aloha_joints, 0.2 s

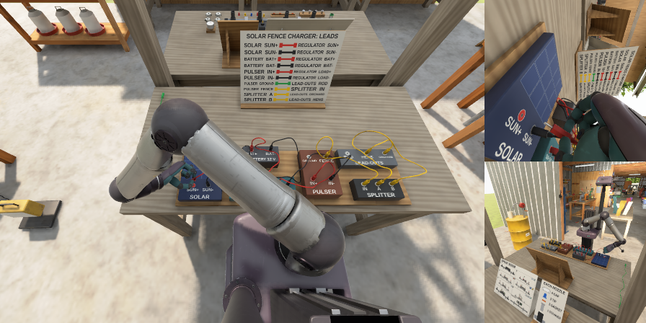R joints -58 62 24 84 122 -97 -85, 294 325 953, -13 -78 -61, 99 -16 -2, 0, tips 17 36 106, 19 57 107, 7 45 63, -10 43 56, -22 41 51. Torso joints 776. Base. Head 0 62. Camera 5 157 1642, 47 0 -88, 0 -100 0
[-1.005, 1.077, 0.412, 1.458, 2.132, -1.693, -1.485, 0.00, 0.017, 0.036, 0.106, 0.019, 0.057, 0.107, 0.007, 0.045, 0.063, -0.010, 0.043, 0.056, -0.022, 0.041, 0.051, 0.776, 0.000, 0.000, 0.000, -0.001, 1.081]

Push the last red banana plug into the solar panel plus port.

[-1.006, 1.091, 0.410, 1.454, 2.130, -1.681, -1.475, 0.00, 0.021, 0.057, 0.091, 0.024, 0.036, 0.092, 0.007, 0.045, 0.063, -0.010, 0.042, 0.057, -0.022, 0.041, 0.052, 0.776, 0.000, 0.000, 0.001, -0.001, 1.081]
